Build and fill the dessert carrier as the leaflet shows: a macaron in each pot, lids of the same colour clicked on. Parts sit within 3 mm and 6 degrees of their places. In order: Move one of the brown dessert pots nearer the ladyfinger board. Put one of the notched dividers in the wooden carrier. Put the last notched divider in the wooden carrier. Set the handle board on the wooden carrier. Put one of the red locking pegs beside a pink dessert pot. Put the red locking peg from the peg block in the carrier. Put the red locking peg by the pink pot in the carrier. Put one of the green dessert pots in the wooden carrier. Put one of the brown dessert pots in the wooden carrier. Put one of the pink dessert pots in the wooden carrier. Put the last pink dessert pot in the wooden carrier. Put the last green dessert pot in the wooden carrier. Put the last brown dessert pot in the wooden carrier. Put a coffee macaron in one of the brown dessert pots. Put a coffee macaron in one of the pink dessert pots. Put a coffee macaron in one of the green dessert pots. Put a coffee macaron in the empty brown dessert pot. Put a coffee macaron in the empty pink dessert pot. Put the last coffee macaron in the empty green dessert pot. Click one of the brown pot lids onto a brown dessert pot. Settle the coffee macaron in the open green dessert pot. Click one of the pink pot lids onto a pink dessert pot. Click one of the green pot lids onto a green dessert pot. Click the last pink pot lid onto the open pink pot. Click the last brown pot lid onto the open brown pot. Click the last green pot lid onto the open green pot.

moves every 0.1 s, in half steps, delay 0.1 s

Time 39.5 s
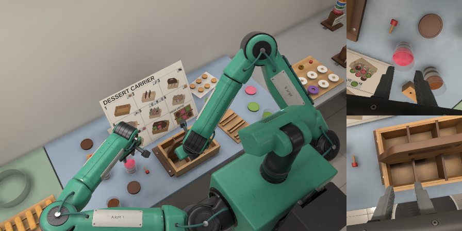C553 R500785414482594529584499554035e563671442 L443790413495600504438500422034e418719324

R384504481e435568499 L426514515474458459500
R389510483e432592519 L429512516476460458500
R403526486e437610530 L429512521480460456500
R422542489e443620530 L427510523484458455500
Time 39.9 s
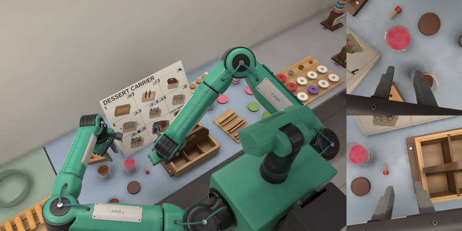C553 R476788410482594529584499554035e548689444 L426793417529595489465500406034e417723332

R444558490e452622526 L422512526488458455500
R461566494e463614522 L416512528492460454500
R481560497e477592518 L418514527496464458500
R494546500e490570517 L422516526499470466500
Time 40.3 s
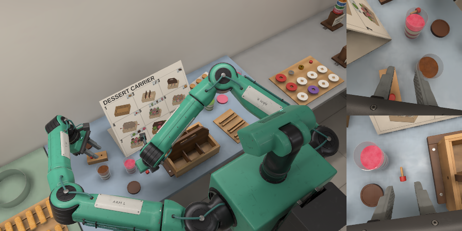C553 R466801409482594529584499554035e541712448 L409796423562579496493500400034e418732344

R502526499e496544512 L439516519500478478500
L460518514500488489500
L483508505500494496500
L496502502
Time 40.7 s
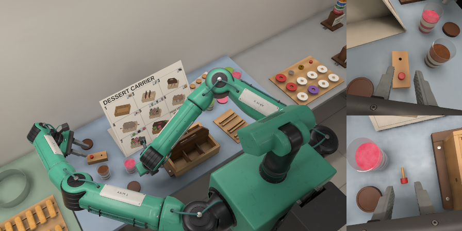C553 R466805409482594529584500555035e540717450 L398800426571570503505500400034e420739356

L501498497
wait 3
R502498499
L506496498
hold
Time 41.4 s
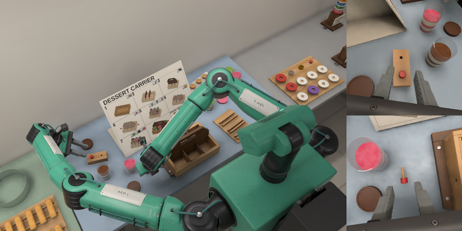C553 R466805409482594529584500555035e540717450 L398800426571571503505500400034e420739356

hold
hold
R502514499e499528507 L508512499
R500532500e496554510 L514528498
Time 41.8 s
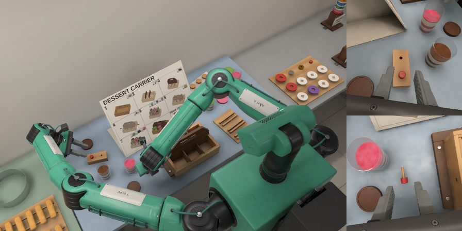C553 R466806408482594529584500555035e540719450 L399801426571571503505500400034e420740355

R499546503500502500500e493554505 L517540499
R498550505e496560506 L520542501
R499542503e499558507 L520536501
R501530502e500544504 L515526500
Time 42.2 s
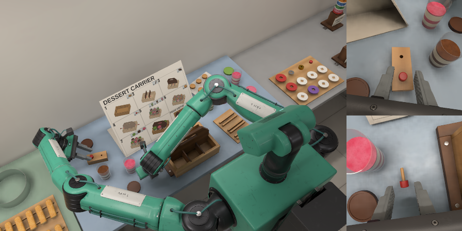C553 R465816409482594529584499554035e539731452 L402810426571571503505500400034e420743355

R503514501e502524504
R503504501e501514502 L506502498
Re500504500
hold
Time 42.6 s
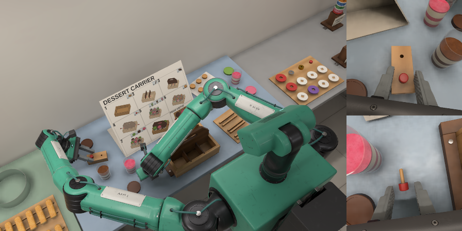C553 R465818410482594529584500554035e539734452 L403812426571571503505500400034e420744354

R502498499500500500465 L502496499500500500466
hold
hold
R504498498 L504498498
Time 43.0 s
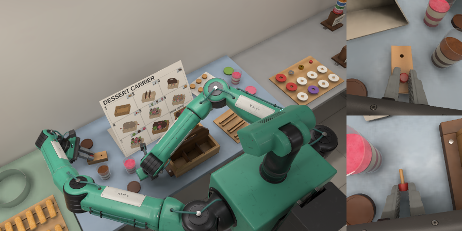C553 R465818410482594529584499554014e539734452 L403812426571571503505500400014e420744355

R504496498 L504496498
R502482499 L504482498
R502468499 L504466498
R502458499 L504456498
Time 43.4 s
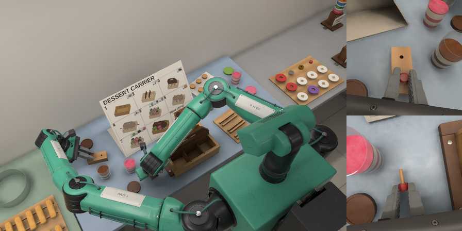C553 R465815410482594529584499554014e540732452 L403809426571571503505500400014e420743354

R502450499 L506448498
R503432501 L514434497500502500500
R504414500 L521424493499506503500
R509396505500494500500 L531430487497520508500
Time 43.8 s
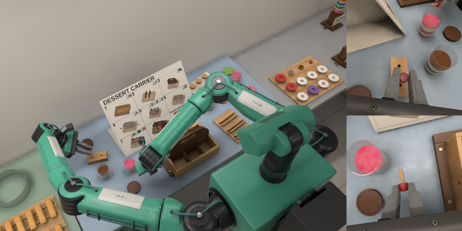C553 R465801410482594529584500554014e541724454 L405796426570571502503500400014e418736349

R517388510500488500500 L538444482493536516500
R529396518500480500500 L543462483491544521500
R544412527500474500500 L544474482492548523500e508458514
R562430540500468500500 L544482482495552526500
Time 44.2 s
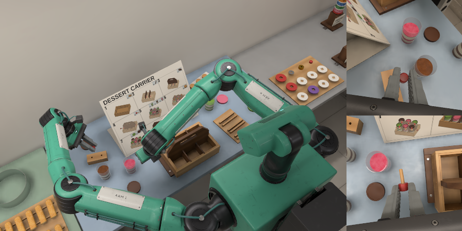C553 R472778414477594525574500568014e550712461 L414787421554581476469492405014e419727349

R575446547500464500500 L544486482496554528500
R587462555500458500500 L544492482499558529500
R596476560499452498500 L541494483501558530500
R599484563499450498500e627508578 L540498486506558530500
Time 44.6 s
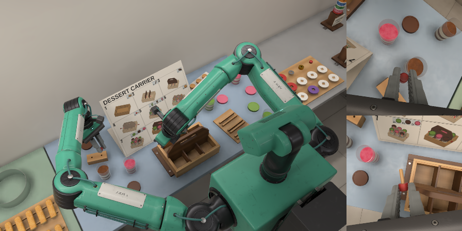C553 R491770427470594517548500588014e572709478 L423785418520589460435482427014e420719349

R601486562500448500500e637514569 L537498489508558529500
R600488560500446500500e644524562 L536498492511558526500
R603488561499444498500 L536500494512560525500
R603486561499446498500 L537500496517560525500
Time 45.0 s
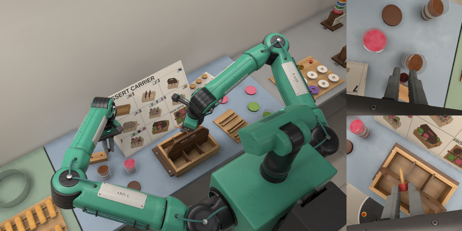C553 R510768438466594505514499599014e603713491 L429786417489593465415473455014e420714346

R603488561499448498500 L535498496518558523500
R600496559499450498500 L536496498521558519500
R594506556499452498500 L538498502523560519500e498492468
R583522548499460498500 L538498504525558518500
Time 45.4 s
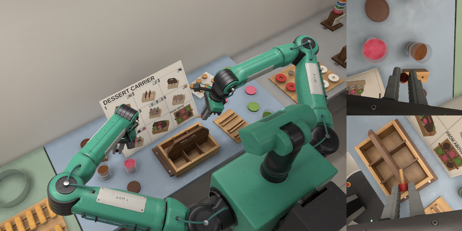C553 R531767451466594492477500597014e634722493 L437786417463593491408463490014e420713339

R569538541500466500500e589540490 L540498503526558515500
R551560529500470500500e565542490 L542498502526558511500
R537578522500472500500e545546493 L545498503527560508500
R522598512500474500500 L547498504528560506500
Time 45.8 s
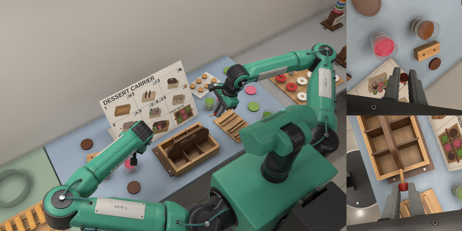C553 R542779458469594485455500589014e649731491 L446785418458587526415453522014e419715328

R512612504500478500500 L549502504529560503500
R506610498 L548504502530558499500
R503598497502496499500 L549506499529556497500e504540416
R501576497 L549510497526552496500
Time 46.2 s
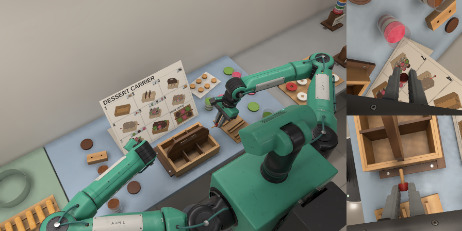C553 R544802459471594481446500584014e650743491 L456786419477578559430445545014e418724311

R502552499 L549514497524548495500
R502528499 L548522495522548491500
L547528494521548489500
L546538492521548487500e512536461
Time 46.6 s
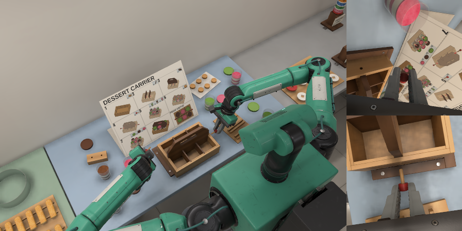C553 R544810459471594482446499584014e649746491 L467790418505567574446440558014e421732298

L544548491520548485500e507536475
L537564491516540487500e501530497
Re498500501 L527576493511526491500e494526518
L517570495505514496500
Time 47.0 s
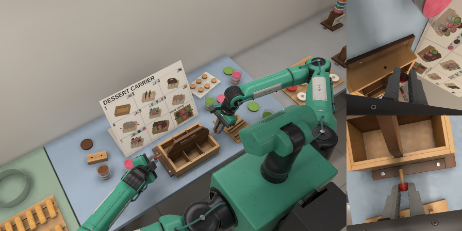C553 R544810459471594482446499584014e649746491 L475803416533556576458436564014e422739296

L511552495
L506528498
hold
L502500499
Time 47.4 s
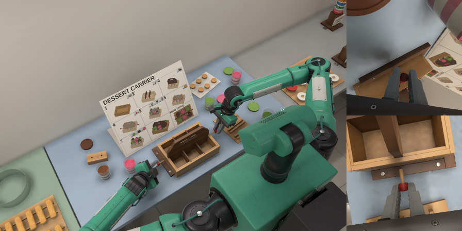C553 R544810459471594482446499584014e649746491 L476811416535555576459436565014e421742298

hold
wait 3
L499500498
hold
hold
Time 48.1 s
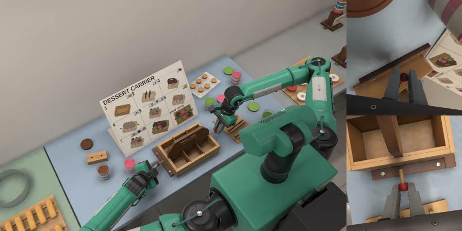C553 R544810459471594482446499584014e649746491 L476811416535555576459436565014e421742298

L500498500
hold
hold
R497500497498500501500 L512500502502500499500
R491500495497500499500 L521502504
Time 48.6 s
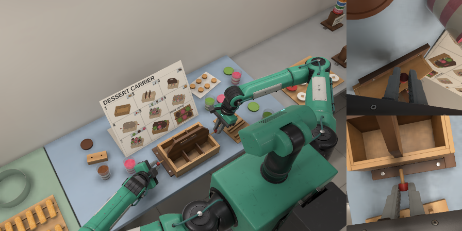C553 R544810459471594481446500584014e649746491 L477811416535555576459436565014e421742298

R491500493 L519502505502500499500
R491498493 L513498505
R493498492 L510498504
R494498492 L510498503
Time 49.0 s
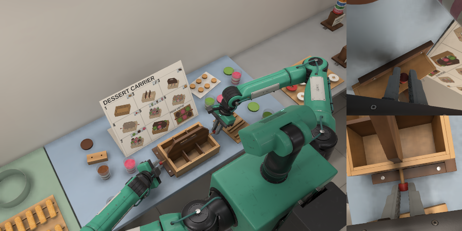C553 R541810458472594481446501584014e646747492 L479811417535554576459436565014e421745300

L508498503
hold
hold
hold
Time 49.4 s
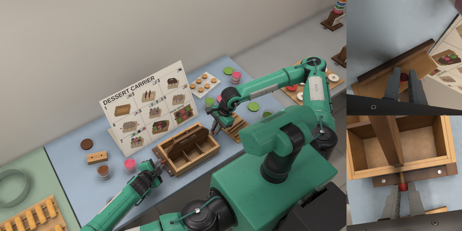C553 R541810457472594481446501584014e645747492 L480811418535554576459436565014e420746300

R491498493e489494505 L510498504
R481498486 L522498511
R479498485 L522498512
R484498487 L517498510
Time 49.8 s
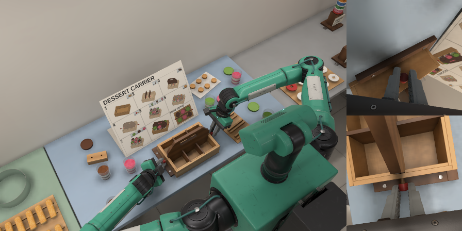C553 R537810455472594481445501584014e641746493 L484811420535554576459436565014e420748303

R493498492 L513498505
hold
hold
R498498496499500503540 L507498501499502498514
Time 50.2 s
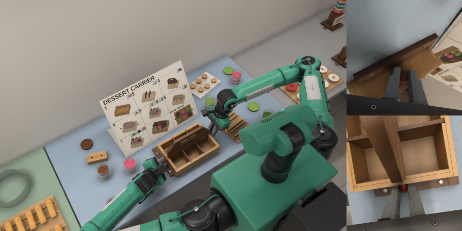C553 R537810454472594481446501584014e640746493 L484811420534554577459436564014e420749304

R498498496499500503540
R499498498499500503540
R499498498500500500523
hold
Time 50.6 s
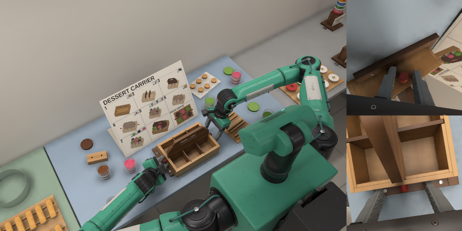C553 R537810454472594481446501584074e640746493 L484811420535555576459436565028e420749304

hold
R501496497499500503500 L504496498
R507480501 L498488486
R518462506 L490474471
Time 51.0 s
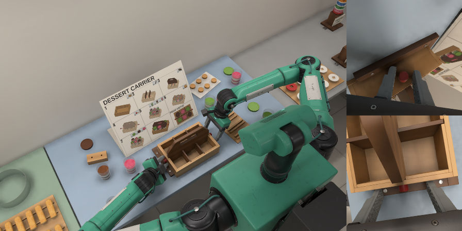C553 R537808455472594481446501584074e640746493 L484810419535555576459436565028e420748303

R541458516501508497500 L487452469
R566464525503520492500 L488434475501498502500
R591472536507540486500 L486432486493490505500
R607474540508556482500e587468471 L474440495484482509500
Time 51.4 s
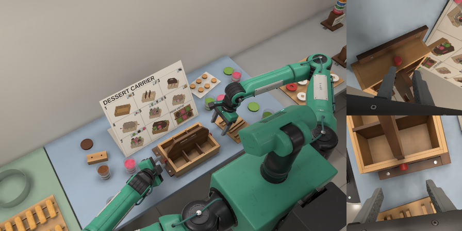C553 R553800461475596490465501594074e654741490 L480797414530558576457438565028e422741293

R610478541508564477500 L452454498474472511500
R601482536505564474500 L429470497468464511500
R598484533502566473500 L415484492461458511500e494478522
R597484531498566473500 L409492490457454511500e487472538
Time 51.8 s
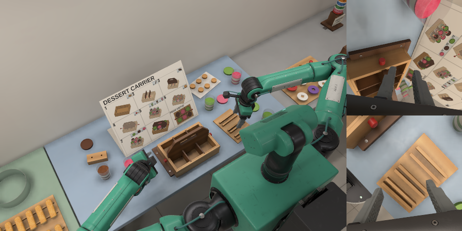C553 R572796468488599500507501600074e670736483 L466792413509575566446448566028e422736294

R601484530496566474500e559490465 L411496489455452507500
R604482531494566474500e559490460 L413500488454452504500
R605482530491560478500 L419502486452452500500
R603488529490552480500 L418502484453450496500
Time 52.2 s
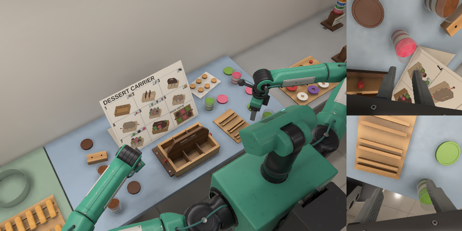C553 R594793475505600496552501586074e684735474 L448792411489592537425468558028e419730305

R583494522492538486500 L416500485454450493500
R555502514495520493500 L414502486454452489500
R529504508498508496500 L410504487460456486500
L413506488464460487500
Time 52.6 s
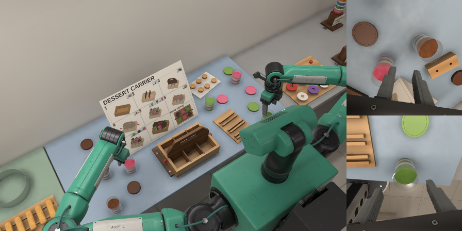C553 R607793478510599490567501574074e693736466 L429792408490600500407491535028e417727317

L431510489476472488500
L450512495486482493500
L474508495
L492502497498498501500
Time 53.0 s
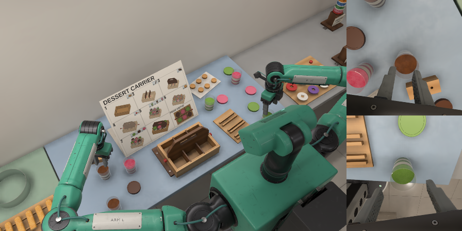C553 R607793478510599491567500574074e692736466 L418794407498599487402501521028e417727321

L499498498
hold
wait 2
R499498498
hold
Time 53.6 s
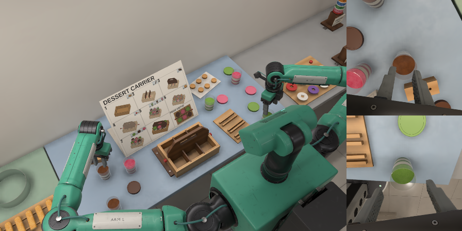C553 R607793478510599491567500574074e692736466 L418794406497599486402500521028e417727322

hold
hold
R501512497
R500528496
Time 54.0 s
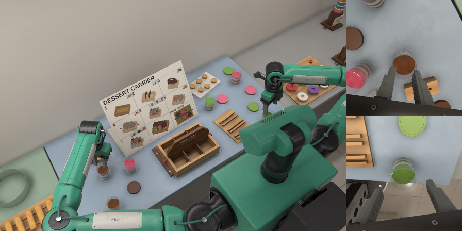C553 R606795478510599491567500574074e692736466 L418794406497599487402500521028e417727322

R500538496
R500540496
R501536497
R502526499
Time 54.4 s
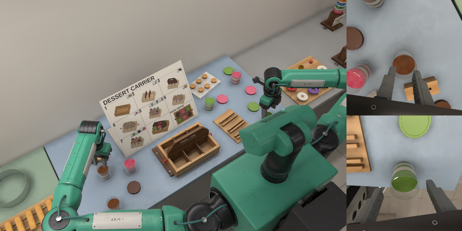C553 R606802478510599491567500574074e692738467 L418794407497599487402500521028e417727322

R501512497
R501502497
hold
hold
R502498499500500500476
